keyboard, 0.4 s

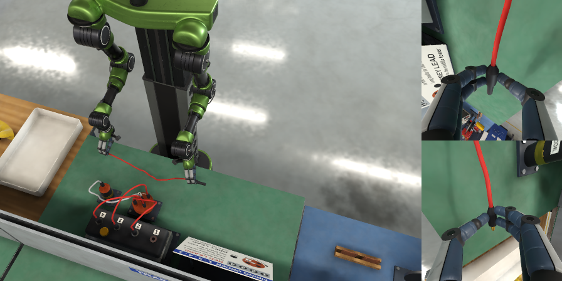R -553 1759 1009, -16 88 -45, -36 -48 -80, 8, tips 0 -12 144, 12 12 146, -12 13 146. L -90 1758 843, 16 85 -50, 19 47 86, 15, tips 0 17 144, 12 -16 147, -12 -15 146. Base. Camera 1852, 0 85 52, 100 0 0

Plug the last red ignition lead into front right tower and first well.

R> d30 r29 s32 k10 e4 l13 x8 L> a35 r31 s64 q5 j14 x15
